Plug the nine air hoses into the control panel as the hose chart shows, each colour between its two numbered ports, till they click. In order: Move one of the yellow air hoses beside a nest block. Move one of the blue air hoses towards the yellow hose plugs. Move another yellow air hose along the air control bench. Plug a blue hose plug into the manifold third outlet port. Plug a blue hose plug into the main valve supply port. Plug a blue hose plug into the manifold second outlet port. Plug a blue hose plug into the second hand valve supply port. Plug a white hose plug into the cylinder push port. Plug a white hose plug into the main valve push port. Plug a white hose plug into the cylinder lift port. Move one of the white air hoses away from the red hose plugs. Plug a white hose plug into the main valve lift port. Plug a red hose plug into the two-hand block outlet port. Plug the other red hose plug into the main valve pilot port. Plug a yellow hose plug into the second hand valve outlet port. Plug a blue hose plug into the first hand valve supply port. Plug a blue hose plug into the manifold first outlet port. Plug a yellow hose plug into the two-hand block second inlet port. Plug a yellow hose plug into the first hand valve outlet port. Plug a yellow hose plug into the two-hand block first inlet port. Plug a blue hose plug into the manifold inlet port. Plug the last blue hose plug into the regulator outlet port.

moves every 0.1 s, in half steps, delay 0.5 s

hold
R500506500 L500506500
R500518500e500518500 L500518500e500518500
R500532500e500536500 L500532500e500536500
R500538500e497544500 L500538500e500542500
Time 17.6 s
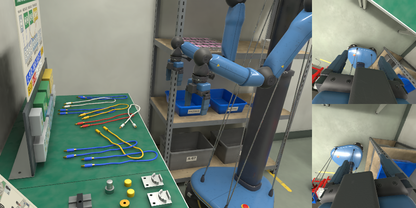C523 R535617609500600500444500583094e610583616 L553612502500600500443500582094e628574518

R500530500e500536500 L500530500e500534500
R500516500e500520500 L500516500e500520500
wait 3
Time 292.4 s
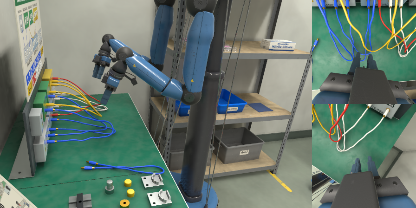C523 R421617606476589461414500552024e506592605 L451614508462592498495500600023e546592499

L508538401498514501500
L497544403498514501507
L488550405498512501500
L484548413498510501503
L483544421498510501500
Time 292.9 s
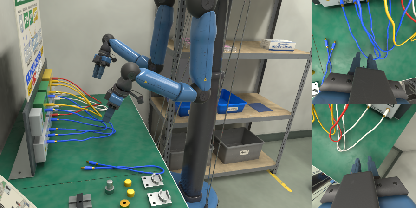C523 R421617606476589461414500552024e506592605 L459622480460591505509499600023e554591504

L488532443
L493518472500502500500
hold
hold
L501500502
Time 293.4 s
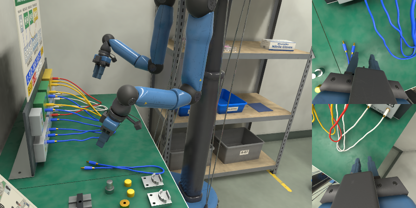C523 R421617606476589461414500552024e506592605 L458634455459591510522499598033e543592500

hold
hold
L493514501499500498490
L487528500
L487534500
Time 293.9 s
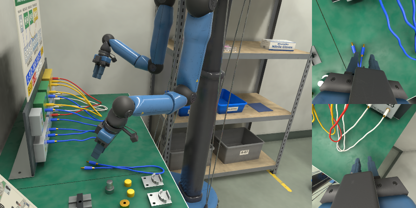C523 R421617606476589461414500552024e506592605 L456639447459590511525499597033e538592495

L487536500
L488532502
L493524501
L497514500
hold
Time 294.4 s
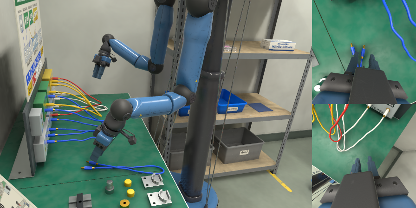C523 R421617606476589461414500552024e506592605 L455643447460591511525499597033e537592495

hold
L501500502500500500476
hold
hold
hold
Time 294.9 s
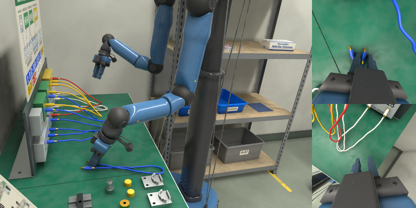C523 R421617606476589461414500552024e506592605 L452650447459591511525500597023e536592494

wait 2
L500486500
L497464500500498500500
L487448503500490500500
L471444508500478500500
L459452512500468500500
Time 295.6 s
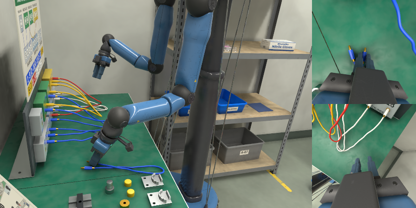C523 R421617606476589461414500552024e506592605 L453650447459591511525500597011e536592494

L454464513500464500500
L453470512501464502500
L453472512501464502500
L445480508501464502500
L430496502500468500500
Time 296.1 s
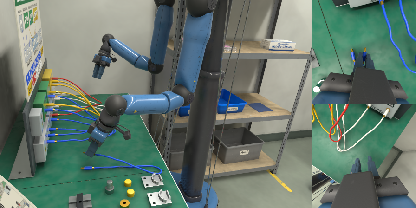C523 R421617606476589461414500552024e506592605 L448639448459591506513500599011e536592494

L421510494498476501500
L424522484
L441522483
L466512489
L488502494
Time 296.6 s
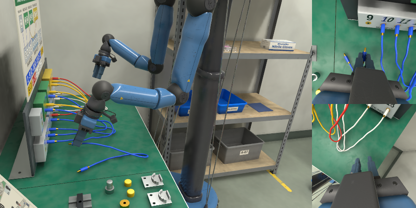C523 R421617606476589461414500552024e506592605 L434632451459591492479499598011e530591493

L499498498
hold
hold
hold
hold
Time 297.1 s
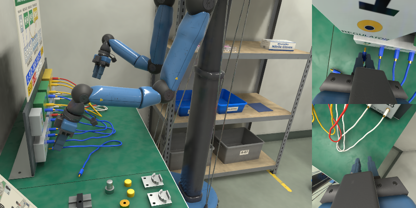C523 R421617605477589461414500552024e506592605 L418637448459591488471500596011e516587488

L497500500502498499500
L493500498
L490498497500498500500
L488498497
L488500497
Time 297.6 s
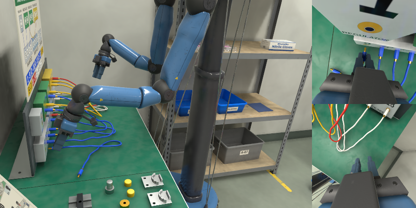C523 R421617606477589461414500552024e506592605 L418637448459590488472500596011e515587487

L489500496
L486498496
L482498494498500501500
L481498492498500504500
L481496492
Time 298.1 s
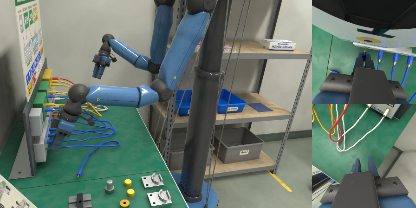C523 R421617606476589461414500552024e506592605 L416637447460591488470499595011e513586487

L477496490
L474496490
L475496491498500507500
L478494492
L485496494497500505500
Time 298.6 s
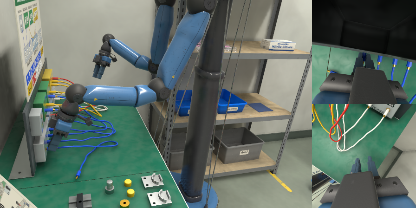C523 R421617606476589461414500552024e506592605 L414637447460591488470499595011e510585486

R496502498 L495496497498500504500
L500496500
L504498502500500503500
L504498502
hold
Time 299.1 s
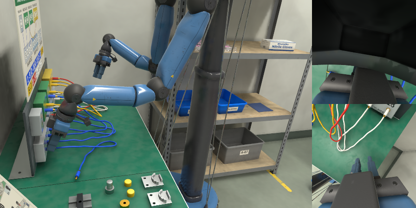C523 R422617606476589461414500552024e506592605 L413637447460591488470499595011e509584485

hold
hold
L504498502499500498512
hold
hold
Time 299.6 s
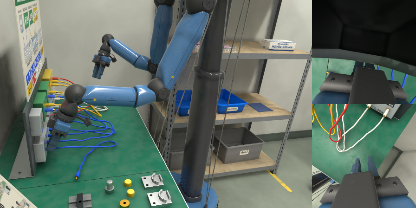C523 R421617605477589461414500552024e506592605 L413637447459590488470500595011e510585486

hold
hold
L502498499
L502496499
L511482504
L526464507
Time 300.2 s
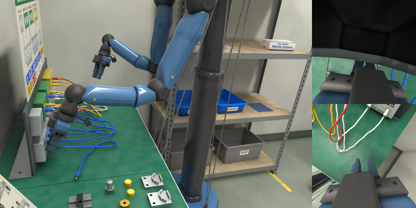C523 R421617606477589461414500552024e506592605 L413637447459590487470500595021e511585486

L554450513500496500500
L571444515501490502500
L558444505501480502500
L537446491502470499500
L523450484500464497500
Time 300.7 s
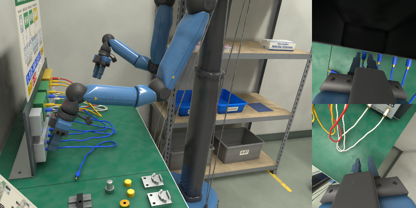C523 R421617605477589461414500552024e506592605 L415635447459591487470500595023e512586486

L516452482500462500500
L513452482500464500500
L515452480500464500500
L516460482500464500500
L516474482502464499503
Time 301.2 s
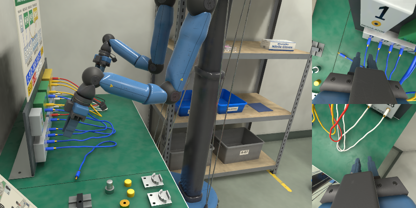C523 R421617606476589461414500552024e506592605 L429620448461590482457499590023e521589490

L515496480500464500500
L515520480499464498504
L515544483499464498500
L515558483500464500500
L516568482500464500500
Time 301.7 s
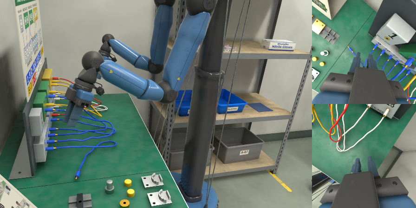C523 R421617606476589461414500552024e506592605 L433607443470590470428499570023e518588489

L518572481500464500505
L516574482500464500500
L515572483500464500500
L513562484500468500500
L512552486501476502500
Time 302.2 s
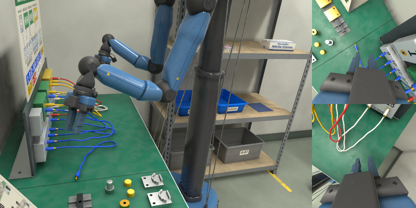C523 R421617606477589461414500552024e506592605 L437615438483591461409500541027e517588489

L507532492498486501500
L503514498498494501500
hold
hold
hold
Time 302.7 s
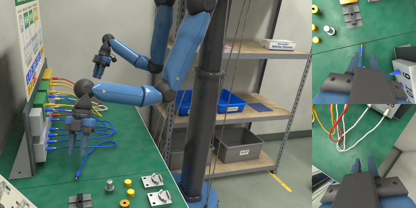C523 R421617606476589461414500552024e506592605 L442634433497591458400500508032e517588489

hold
L503514498499498498491
L503528495497494500500
L502534493496492501500
L501536492497494500500
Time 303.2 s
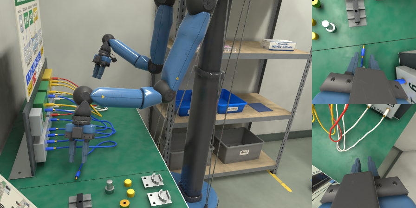C523 R421617606476589461414500552024e506592605 L442639432499590457400499501032e516588488

L501532492
L501524492
L502512496
hold
hold
